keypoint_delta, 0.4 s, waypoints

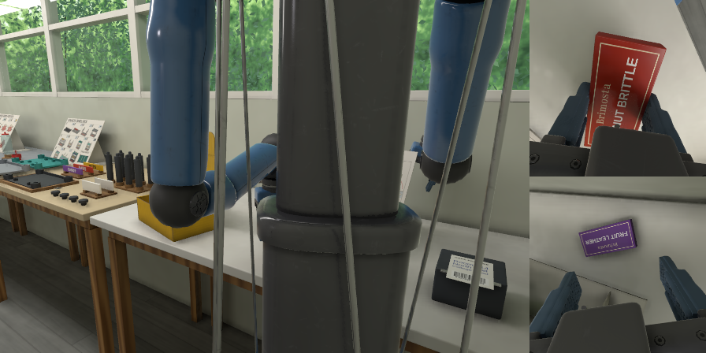R 480 258 1048, -19 94 29, 92 27 -28, 89. L 27 343 812, 0 100 0, -98 0 -20, 57. Base. Camera 405, 0 23 97, 100 -1 0

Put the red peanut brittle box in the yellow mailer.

R509523500506475544448509469 L500500500508499501493499498 B500500500
